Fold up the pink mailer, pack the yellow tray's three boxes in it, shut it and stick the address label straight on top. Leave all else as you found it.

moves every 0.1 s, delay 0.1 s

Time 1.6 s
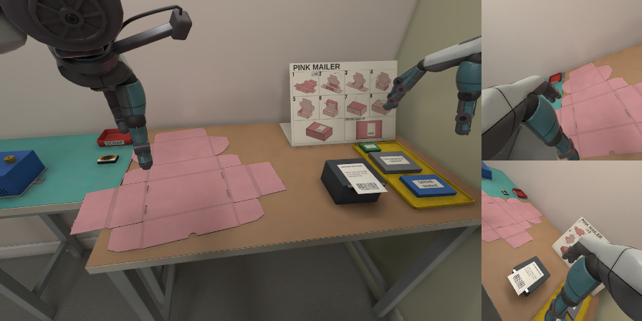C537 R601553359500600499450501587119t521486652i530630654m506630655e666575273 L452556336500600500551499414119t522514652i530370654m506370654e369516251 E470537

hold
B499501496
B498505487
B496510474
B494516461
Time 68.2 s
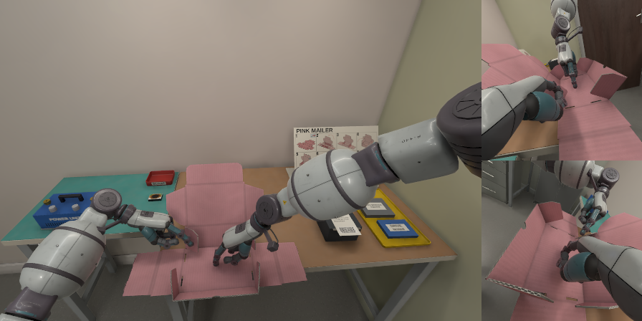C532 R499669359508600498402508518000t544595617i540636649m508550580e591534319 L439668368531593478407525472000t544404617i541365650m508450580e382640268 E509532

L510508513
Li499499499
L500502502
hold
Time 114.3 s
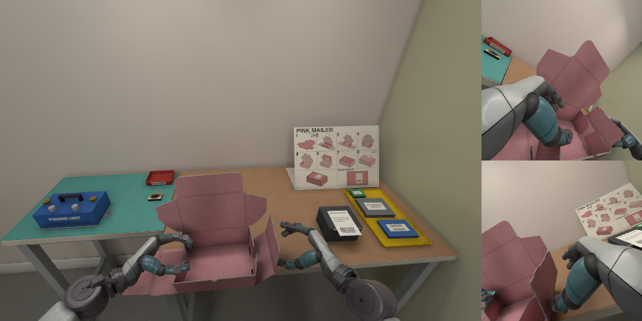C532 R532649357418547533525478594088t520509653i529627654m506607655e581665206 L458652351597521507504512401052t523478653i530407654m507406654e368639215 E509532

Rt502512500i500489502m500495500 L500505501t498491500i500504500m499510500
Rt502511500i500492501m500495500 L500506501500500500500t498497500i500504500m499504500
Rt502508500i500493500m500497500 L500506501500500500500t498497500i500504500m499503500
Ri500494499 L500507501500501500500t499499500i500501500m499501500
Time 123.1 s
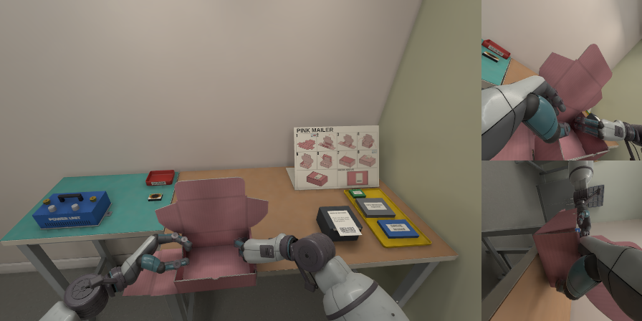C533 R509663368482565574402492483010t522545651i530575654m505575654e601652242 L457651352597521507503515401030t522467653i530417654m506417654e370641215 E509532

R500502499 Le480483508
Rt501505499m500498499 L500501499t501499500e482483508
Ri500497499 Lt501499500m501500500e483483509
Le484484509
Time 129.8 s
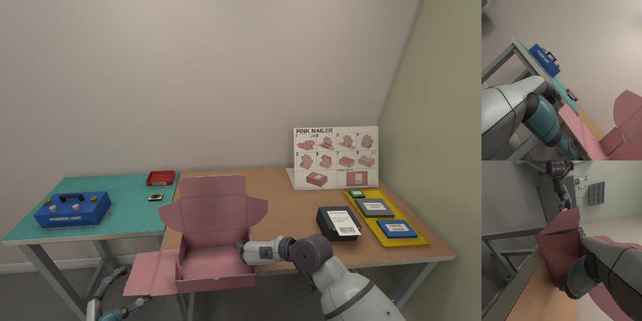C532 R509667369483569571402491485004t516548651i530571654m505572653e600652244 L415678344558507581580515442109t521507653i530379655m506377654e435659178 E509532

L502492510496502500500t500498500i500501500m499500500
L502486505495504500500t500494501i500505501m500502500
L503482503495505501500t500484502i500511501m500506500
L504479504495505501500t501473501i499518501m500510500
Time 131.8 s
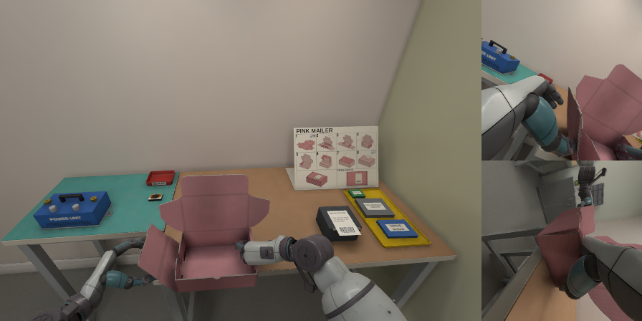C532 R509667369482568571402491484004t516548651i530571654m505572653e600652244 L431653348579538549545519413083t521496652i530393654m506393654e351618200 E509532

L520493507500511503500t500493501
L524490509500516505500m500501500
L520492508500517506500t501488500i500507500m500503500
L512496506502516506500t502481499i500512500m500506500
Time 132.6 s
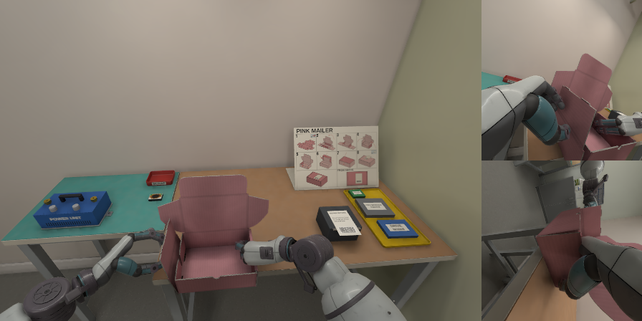C532 R509667369482568571402491484004t515548651i530571654m505572653e600652244 L441649350585547524506536407051t522475652i530405654m506401654e346614214 E509532

L500505506513512507500t500505500i501495500m500500501
L500504507513512507500
L500503507513512507500t500501500e515518511
L502502507513512507500m500500499e511513515
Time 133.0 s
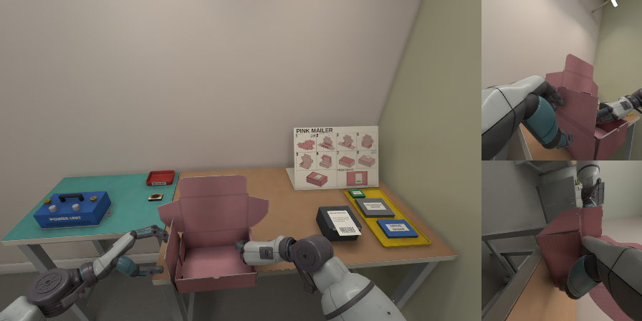C532 R509667369482568571402491484004t515548651i530571654m505572653e600652244 L440650351583552519485554417065t521484653i530397655m506400655e357628214 E509532

L503502508513512507500i500501500e510512518
L504502509513511507500t500499500i500503500e508510520
L504502509513511507500t500496500i500502500m500501500e506507521
L504501509512512507500t500493500i500503500m500503500e505505523
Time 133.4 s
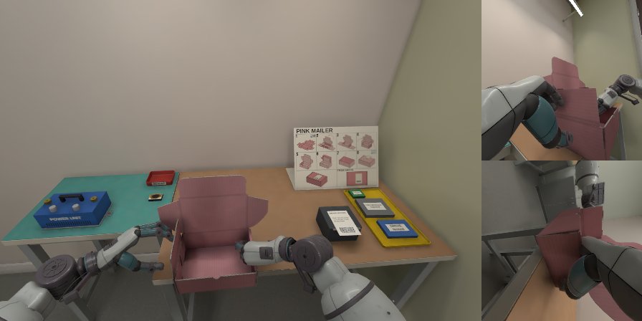C532 R509667369483568571402491484004t515548651i530571654m505572653e600652244 L442651354580558516463568437063t521483653i530399655m506401654e362634224 E509532

L503501509512512508500t500501500m500500501
L503501510513512508500t500503500m500499500
L504502510513512507500
L506502509513512507500
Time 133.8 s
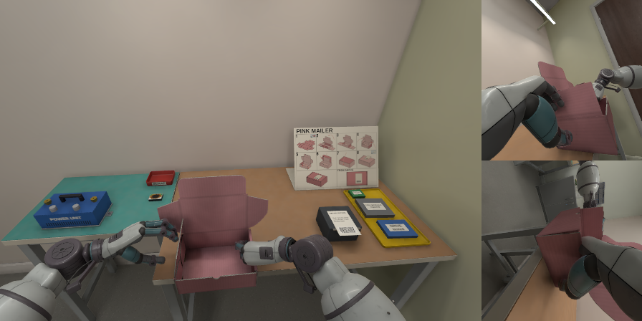C532 R509667369483568571402491484004t515548650i530571654m505572653e600652244 L442650357577563514448573457061t521482653i530401655m506401654e364635231 E509532

L508501509513511508500
L511501509512511508500i500499500
L514502509512512508500
L516502509512511508500t500499500i500500501
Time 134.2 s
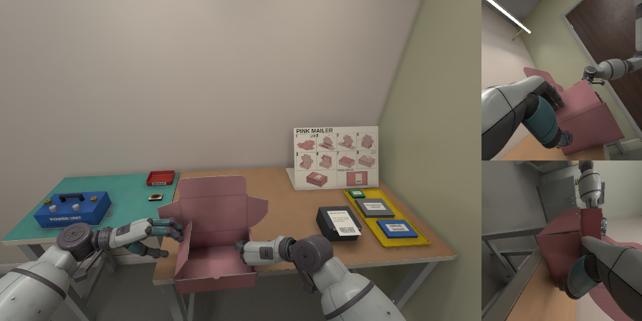C532 R509667369483568571402491484004t515548650i530571654m505572653e600652244 L446650359572568515435573482061t521483653i530403654m506401654e366636242 E509532

L517502510512509509500t500495500i500502500m500501500e501495523
L518505508510506511500t501489499i500506500m500503500e497493518
L519509506507501513500t501484498i500509499m500506499e495493510
L517512504506498514500t501480497i500513498m500509499e492491504
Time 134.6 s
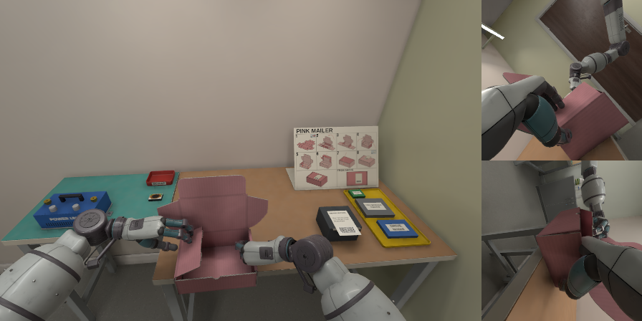C532 R509667369483568571402491484004t515548650i530571654m505572653e600652244 L452651362564575519424564502050t522475653i530408654m506403654e367634251 E509532

L513512503505497515500t501480496i500513498m500509499
L512515503505496516500t500486498i500508499m500504500
L513516503504495516500t500493499i500501500m500499500
L513518503504495517500t500499501i500496501m500496501
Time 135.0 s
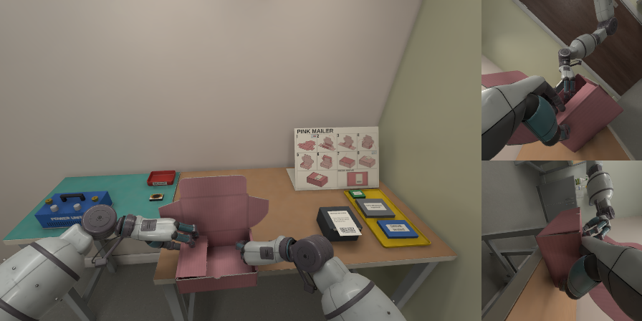C532 R510668370483568571402492484004t515548651i530571654m505572653e600652245 L455654363540587529409541501037t522471652i529417653m506411653e360626254 E509532

L512523503503495517500t500502501i501494501m500496501
L510526504503495517500
L508529504503495516500
L505527504502495515500t501497500
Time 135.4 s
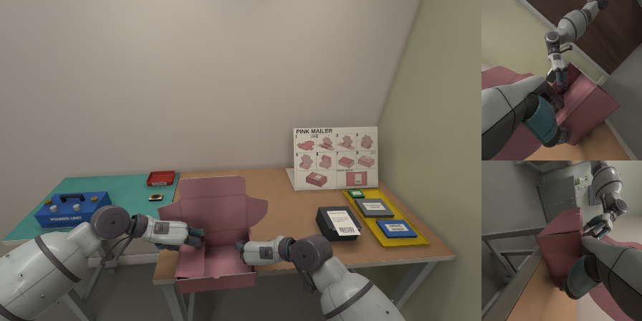C532 R509668370483568571402491484004t515548650i530571654m505572653e600652245 L456658363518591536402521497049t520477653i529406654m506407654e356621257 E509532

R501520502 L504521504502495513500t502495500
L502515503503496510500t502493500
L501516503503497508500t502491499i500503500m500502500
L500516503503497506500t502491499i500504500m500503500
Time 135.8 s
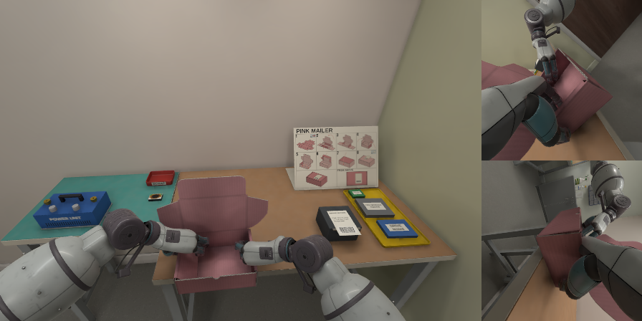C532 R509667369483568571402491485004t515548650i530571654m505572654e600652244 L456665363499591541400503491045t520475653i530411654m506407654e357622259 E509532

L500514503502498504500t502491499i500504500m500503500
L499510502501499502500t502490499i500504500m500503500
L498507502t502490499i500504500m500503500
L497506502500500499500t503489498i500505499m500504499
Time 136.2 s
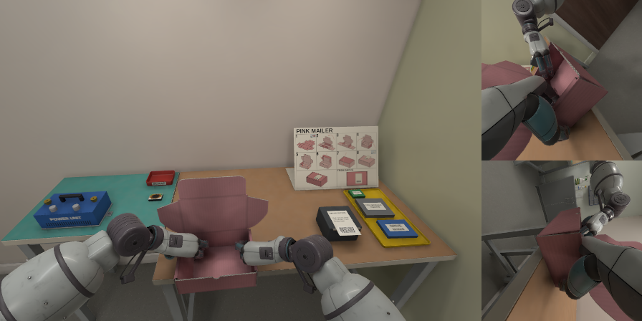C532 R509668369483568571402491484004t515548650i530571654m505572654e600652244 L455668363492590544401497488035t520469652i530415654m506411654e358623258 E509532

L497506502501500499500t503489498i499506499m500504499
L497505502501500498500t503490498i499507498m500504499
L498505501500501497500t503490499i500507499
L499505501500502495500t503490499i500507499m500503500
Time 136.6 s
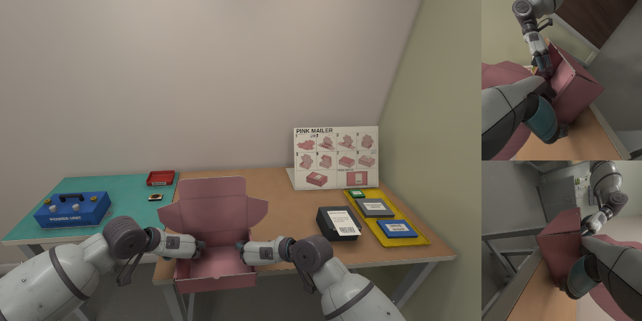C532 R509668369483568571402491484004t515548650i530571654m505572654e600652244 L453668363494589546401499489025t520463651i529419653m506416653e357622256 E509532

L499504502500503493500t503489498i500508498m500503499
L499505502499504493500t504488497i500510497m500504499
L499505502499504493500t504487497i500511497m500504500
L499505502500504492500t504487497i500512497m500503500
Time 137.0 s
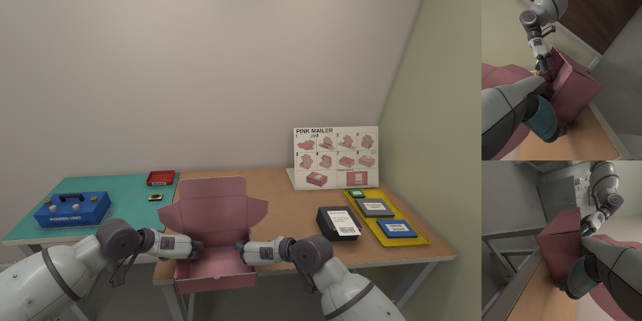C532 R509668369483568571402491484004t515548650i530571654m505572654e600652244 L453668363504589546400507494020t520461651i530420654m506420652e354620254 E509532

L500505502500503492500t504486497i499512497m500502500
L500504502500502493500t504485496i499512496m500503499
L501504502499502496500t504484496i500512496
Lt504484495i500512496m500503499
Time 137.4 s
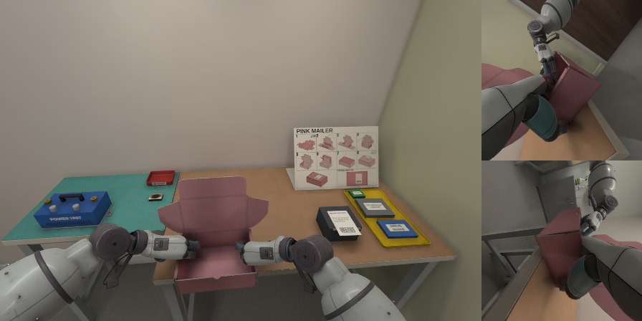C532 R509668369483568571402491484004t515548650i530571654m505572653e600652244 L452668363513587547401516498013t520458651i529424653m506424652e353619252 E509532

L504504502499500499500t504483495i500512496
Lt504483495m500502500
Lt505483495
Lt505482494i500508497
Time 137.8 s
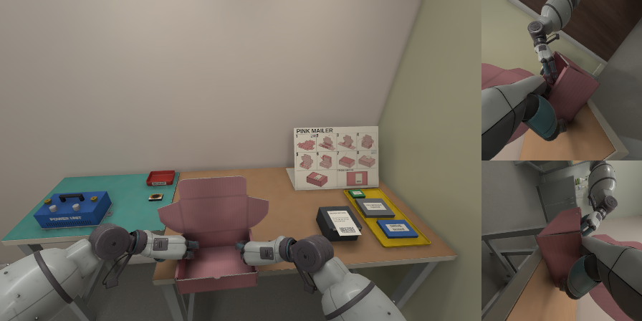C532 R509668369483568571402491484004t515548650i530571654m505572653e600652244 L452668363514587547401516498007t520455651i530430652m506426652e353618251 E509532

Lt505479493i500510497m500503499
L504504502t505478492m500504499
Lt505478492i499511496
hold
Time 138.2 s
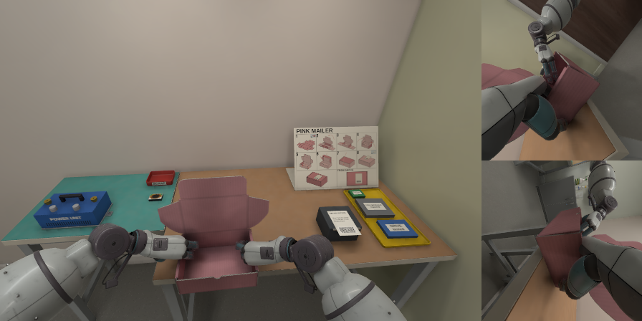C532 R509668369483568571402491484004t515548650i530571654m505572653e600652244 L452668363514587547401517498005t521455651i530431652m506429651e352618251 E509532

hold
L501502503500500500500
hold
hold
Lt505477492i500514495m501505499
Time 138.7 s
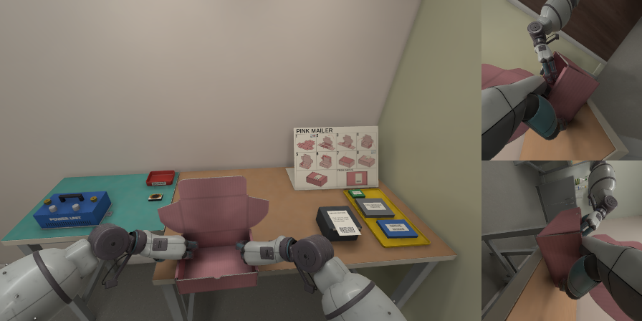C532 R509668369483568571402491484004t515548650i530571654m505572653e600652244 L451668363513587547401516498004t521454651i529430653m506428652e352618251 E509532

L500502502500500500500
Lm500505498
hold
hold
hold
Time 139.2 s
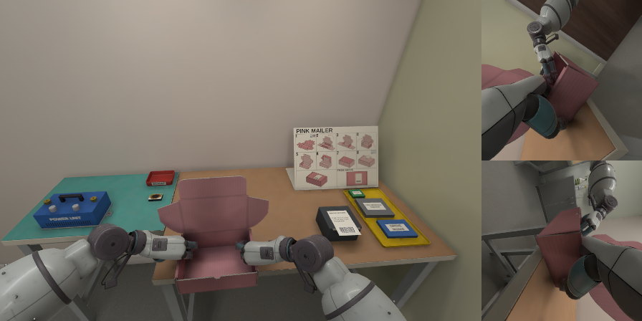C532 R509668369483568571402491484004t515548650i530571654m505572653e600652244 L451668363513587548401516498004t521453651i529429653m506428652e352618251 E509532

L500502502
hold
L500502503500500500500
Lt504479492i500516494m501507497
Lt503487495i500510496m500504498
R498520501 Lt500498500i500502500m500501500
Lt500501500i500499500m500499500
Lm500499500
Lt500500499i500499499
Lt500501500m500499500
Lt500501500i499499500m500498500
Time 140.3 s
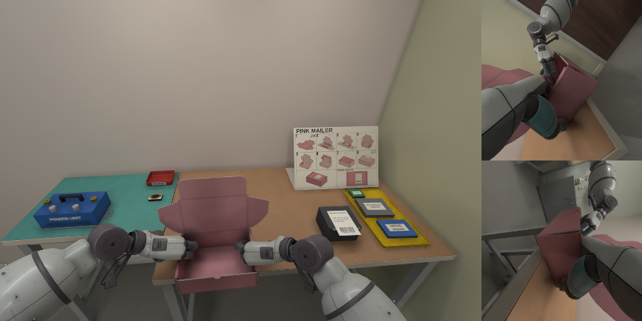C532 R509668369483568571402491484004t515548650i530571654m505572653e600652244 L451667363513587548401516499008t521455651i529427653m506426653e352618251 E509532

Lt500501500i499499500
L501503502500500500500
L504503501504499500500m500501500
L505503501508498501500
L503501500511498502500
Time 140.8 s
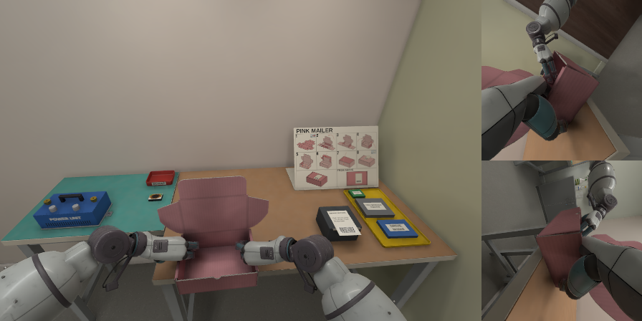C532 R509668369483568571402491484004t515548650i530571654m505572653e600652244 L452668363512584553401515498013t520459652i529426653m506426653e352619249 E509532

L501499501513498503500t501497499
L500497501514498504500t500496499
L500497501514498504500t500503501i501499501m500499502
L500498501513498503500i501501501m500502501
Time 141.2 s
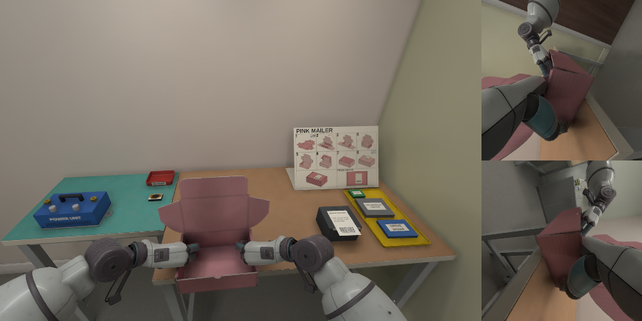C532 R509668369482568571402491484004t515548650i530571654m505572653e600652244 L452666363507574567401511498012t522458652i529425653m506426653e351620243 E509532

L500500501510499502500i501502501m500503501
Li501504500m500504500
L500504502i500505500m500504500
Li500505500m500505500
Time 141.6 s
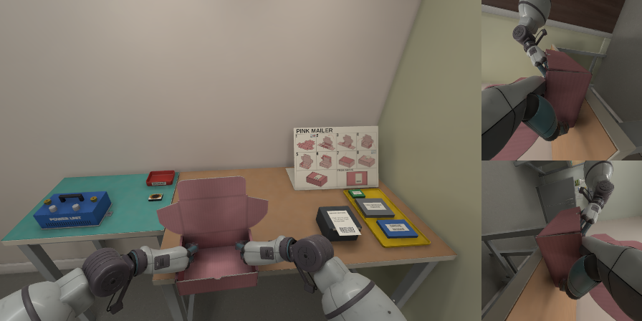C532 R509668369482568571402491483004t515548650i530571654m505572654e600652244 L452665363504565576400509498013t521462653i530428655m506429654e353623238 E509532

L500504503t500501500i500505500m500504500
L500505503i500505500m500505500
L500506502t500497500i500501499m500500499
L499508502t501493499i500502498m500500499
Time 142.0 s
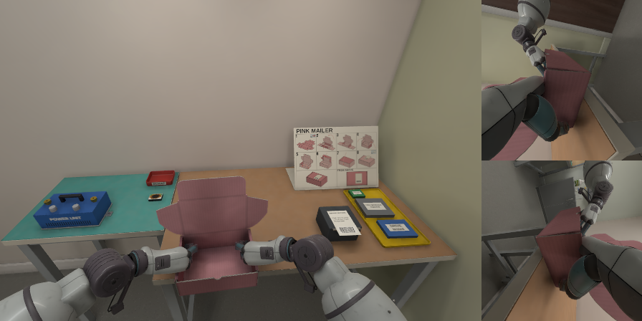C532 R509668369482568571402491483004t515548650i530571654m505573654e600652244 L452666363504565576400509498008t521462653i530434655m506433654e353624237 E509532

L499509502t501490498i500504498m500501499
L500510502i500505498
L500512502500500500500t502491498i500506498m500504499
L500513502
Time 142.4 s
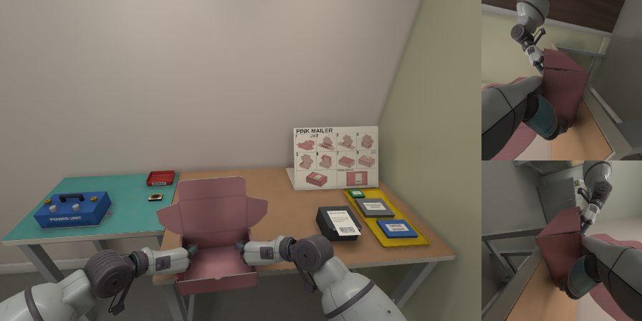C532 R509668370482568571402491483004t515548650i530571654m505573654e600652244 L452667363504565576400509497005t520459653i530434654m506433654e353624238 E509532

L500515502t503491498
Lm501503499
L500515503
L500515503
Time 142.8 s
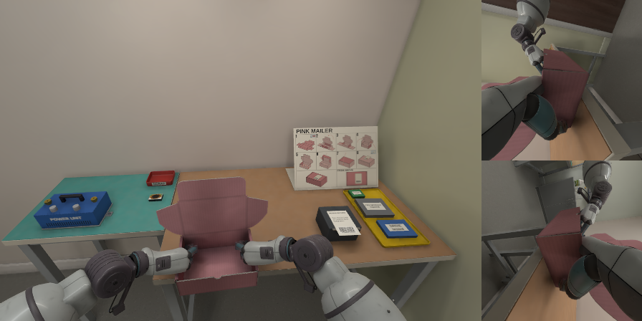C532 R509668370482568571402491483004t515548650i530571654m505573654e600652245 L452667363504566575400509497005t518459652i530434654m506433654e354624238 E509532

hold
hold
hold
R499509501 L500509502e502503496
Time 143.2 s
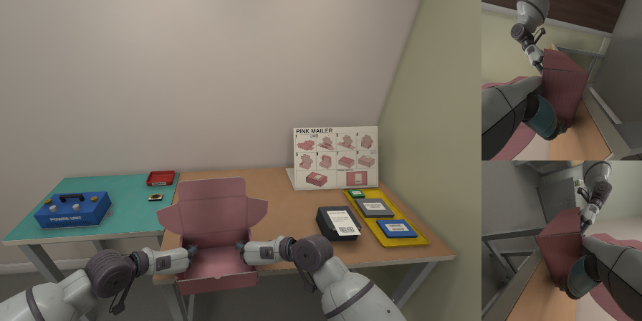C532 R509668370482568571402491483004t515548650i530571654m505573654e600652245 L452667363504566575400509497005t518459652i530434654m506433654e354624238 E509532

R499500500 L500505502
R499495500 L500502502
R499493502 L500501502
R499494508504500500500 L500501509
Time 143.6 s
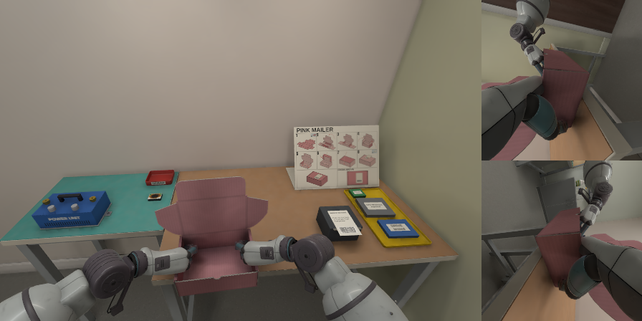C533 R509666368482567572402492483004t516548651i531571654m506573654e601651242 L452666362504566575400509497005t519459653i530434654m506433654e354624235 E509532

R498499515 L499503517501501500500
R498502519 L499504522
R498503521501500501500 L499504523
R497502522501501501500 L498504525499501500500t501491498i499506498m500502499
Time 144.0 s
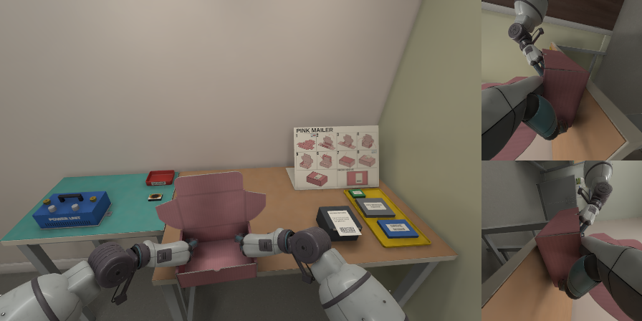C532 R508664375483566573402492483004t516548651i531571654m506573654e599651247 L452666369504565576400508498005t520459653i530434654m506434654e354624241 E509532

R497501523 L498504526e505499523
R497502524 L498504528500501500500e507501522
R498503525 L498504528500502500500e507501522
R498502526502500500500 L498503528e508501522
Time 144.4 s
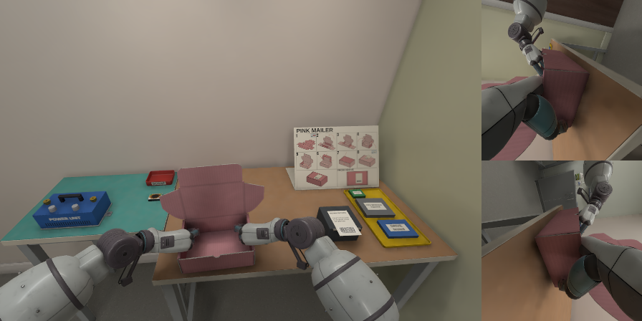C532 R508665386483566573401492485004t516548651i531571654m506573654e595649255 L451666381505565576400508499005t519459653i530434654m506433654e356623250 E509532

R497501526502501500500 L498503529
R498501525 L499503528
R498502523 L499503525500501500500
R498502521 L499503523
